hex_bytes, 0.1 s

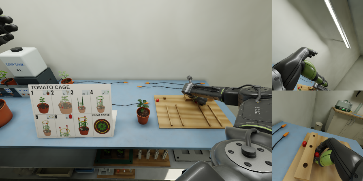R 438 574 567, 14 91 38, 98 -8 -17, 14, tips 15 35 125, 20 65 126, 4 63 127, -10 40 66, -22 39 60. L -255 44 204, 98 -7 19, 20 34 -92, 96, tips 15 12 123, 21 -106 124, 4 -106 125, -13 -107 122, -28 -104 102. Base. Head -30 40. Camera 1424, 0 64 77, 100 0 0

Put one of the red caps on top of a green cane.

800800800800800800FFE800800800800800800800800800800800800800800800800800800800800800000800800800800800800800800800800800800800800800800800800800800
